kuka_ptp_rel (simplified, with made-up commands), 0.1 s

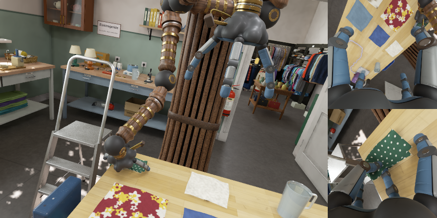R joints -34 29 65 46 -43 -103 -19, 456 -226 877, -66 -9 -74, 73 11 -67, 0, tips 0 -13 180, 116 0 177, 0 4 181, -116 0 177. L joints -57 87 85 103 -88 -96 45, 682 146 1428, 0 0 -100, 0 -100 0, 195, tips 0 110 179, 110 0 179, 0 -110 179, -110 0 179. Torso joints 715. Camera 1272 141 1524, -91 -25 -34, -32 93 17

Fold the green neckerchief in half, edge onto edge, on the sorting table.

R: PTP_REL {A1 0.14, A2 -0.15, A3 0.13, A4 0.47, A5 0.16, A6 -0.26, A7 -0.12}
